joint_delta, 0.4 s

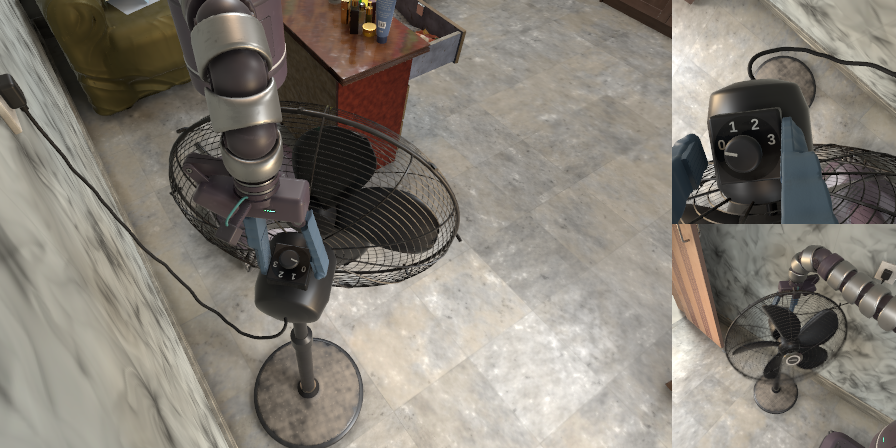R joints 36 32 -11 -4 -5 31 -153, 742 -276 879, 10 -7 -99, -67 -75 -1, 81. Torso joints 231. Camera 1124 -399 1540, -48 33 -81, 55 84 1

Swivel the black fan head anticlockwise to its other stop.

R504499498502503499498506
